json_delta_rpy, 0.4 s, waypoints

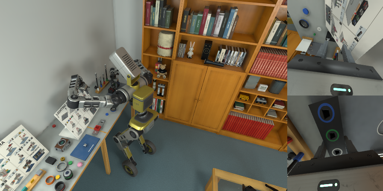R 512 -199 47, 0 0 -100, -95 -32 0, 54. L 441 225 244, 11 -33 -94, 95 32 0, 45. Base. Camera -739 913 1227, 46 -63 -62, -79 -61 3

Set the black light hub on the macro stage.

{"right": {"position": {"x": -0.1, "y": -0.1, "z": 4.0}, "rotation": {"roll": 0.1, "pitch": 0.1, "yaw": 0.0}, "grip": 0.39}, "left": {"position": {"x": 0.9, "y": -0.2, "z": 0.5}}, "base": {"forward": -0.1, "left": 0.0, "turn_left": 0.0}}
